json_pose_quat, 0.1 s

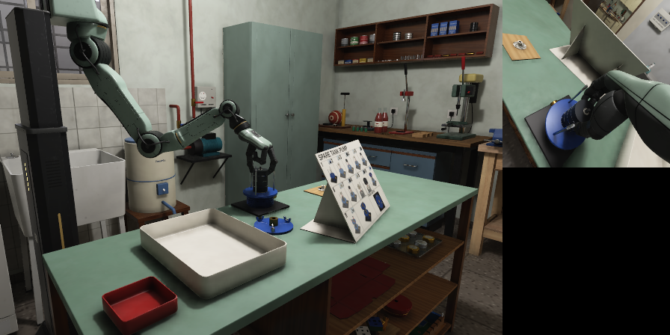R 528 -473 158, 0 0 -100, 42 -91 0, 51, tips 20 21 149, 31 91 150, 8 91 150, -13 49 73. Base. Camera -359 -1410 457, 65 73 -22, 75 -67 0
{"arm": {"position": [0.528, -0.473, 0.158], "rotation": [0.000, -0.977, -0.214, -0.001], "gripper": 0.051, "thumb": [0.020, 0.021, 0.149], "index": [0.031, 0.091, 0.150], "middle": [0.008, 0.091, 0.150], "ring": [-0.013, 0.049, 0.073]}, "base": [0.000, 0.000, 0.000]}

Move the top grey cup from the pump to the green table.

{"arm": {"position": [0.528, -0.473, 0.163], "gripper": 0.036, "thumb": [0.021, 0.040, 0.146], "index": [0.030, 0.081, 0.149], "middle": [0.008, 0.082, 0.148], "ring": [-0.013, 0.050, 0.071]}, "base": [0.000, 0.000, -0.001]}
